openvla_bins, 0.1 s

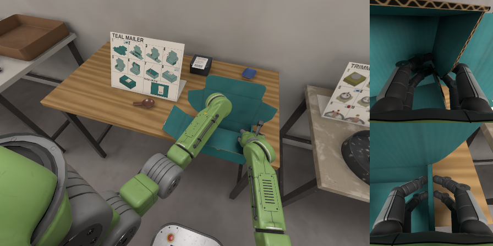R 293 57 786, 25 -16 96, 94 27 -20, 7, tips 18 -13 146, 18 10 145, -18 11 146, -18 -12 144. L 65 53 840, -22 45 86, -91 -41 -1, 0, tips 18 9 147, 18 -4 144, -18 -4 144, -18 10 147. Base. Camera 1500, 0 -60 -80

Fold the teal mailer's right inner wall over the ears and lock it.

128 128 128 128 128 128 18 128 128 128 128 130 128 128 129 128 128 127 127 128 128 128 128 128 128 0 128 128 128 128 128 128 128 128 128 128 128 128 128 128 128
